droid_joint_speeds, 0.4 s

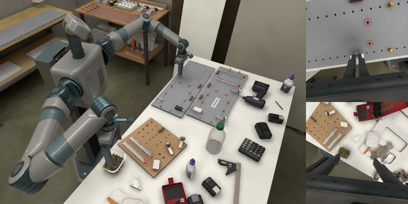R joints 104 71 -71 123 -68 114 -133, 425 -397 1165, 0 -1 -100, 18 -98 1, 122. L joints 102 77 -121 94 92 -71 1, 511 592 863, -1 -1 -100, -25 -97 1, 11. Torso joints 711. Base. Camera 750 -828 1971, -23 67 -71, 95 30 -2

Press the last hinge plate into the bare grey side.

[0.00, 0.00, 0.00, 0.00, 0.00, 0.00, 0.00, 0.05, -0.02, 0.01, 0.00, 0.00, -0.02, 0.03, 0.01, 1.00, 0.000, 0.000, 0.000, 0.000]
